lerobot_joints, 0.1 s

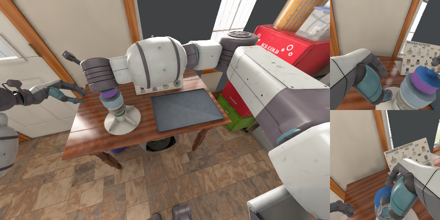R joints 112 24 -91 118 33 -90 149, 711 128 1063, 41 54 -74, 78 -63 -3, 20, tips 24 30 133, 25 86 136, 8 54 92. L joints 47 43 -4 109 72 -69 37, 725 269 1001, 1 -70 -71, -100 -1 0, 40, tips 21 -28 153, 30 -88 154, 6 -88 154. Torso joints 451. Base. Head -17 51. Camera 203 -23 1401, 60 -19 -78, -30 -95 0
{"right_j1.pos": 112.3, "right_j2.pos": 24.0, "right_j3.pos": -91.0, "right_j4.pos": 118.5, "right_j5.pos": 33.0, "right_j6.pos": -90.3, "right_j7.pos": 149.0, "right_grip.pos": 16, "right_thumb_x.pos": 24.2, "right_thumb_y.pos": 30.4, "right_thumb_z.pos": 133.1, "right_index_x.pos": 25.1, "right_index_y.pos": 86.3, "right_index_z.pos": 135.8, "right_middle_x.pos": 8.2, "right_middle_y.pos": 54.5, "right_middle_z.pos": 92.4, "left_j1.pos": 47.0, "left_j2.pos": 43.2, "left_j3.pos": -4.4, "left_j4.pos": 108.8, "left_j5.pos": 71.7, "left_j6.pos": -69.1, "left_j7.pos": 36.9, "left_grip.pos": 34, "left_thumb_x.pos": 21.2, "left_thumb_y.pos": -27.6, "left_thumb_z.pos": 152.8, "left_index_x.pos": 29.6, "left_index_y.pos": -88.2, "left_index_z.pos": 154.3, "left_middle_x.pos": 5.7, "left_middle_y.pos": -88.2, "left_middle_z.pos": 154.3, "t1.pos": 451.1, "forward.pos": 0.0, "left.pos": 0.0, "turn_left.pos": 0.0, "pan.pos": -17.4, "tilt.pos": 51.3}

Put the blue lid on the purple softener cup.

{"right_j1.pos": 113.1, "right_j2.pos": 24.7, "right_j3.pos": -89.5, "right_j4.pos": 119.6, "right_j5.pos": 34.6, "right_j6.pos": -91.4, "right_j7.pos": 148.1, "right_grip.pos": 17, "right_thumb_x.pos": 24.5, "right_thumb_y.pos": 30.0, "right_thumb_z.pos": 133.0, "right_index_x.pos": 25.3, "right_index_y.pos": 86.1, "right_index_z.pos": 135.1, "right_middle_x.pos": 8.2, "right_middle_y.pos": 54.5, "right_middle_z.pos": 92.6, "left_j1.pos": 47.0, "left_j2.pos": 43.2, "left_j3.pos": -4.4, "left_j4.pos": 108.8, "left_j5.pos": 71.7, "left_j6.pos": -69.1, "left_j7.pos": 36.8, "left_grip.pos": 34, "left_thumb_x.pos": 21.1, "left_thumb_y.pos": -27.7, "left_thumb_z.pos": 152.8, "left_index_x.pos": 29.6, "left_index_y.pos": -87.9, "left_index_z.pos": 154.1, "left_middle_x.pos": 5.7, "left_middle_y.pos": -88.2, "left_middle_z.pos": 154.1, "t1.pos": 451.1, "forward.pos": 0.0, "left.pos": 0.0, "turn_left.pos": 0.0, "pan.pos": -17.3, "tilt.pos": 51.3}
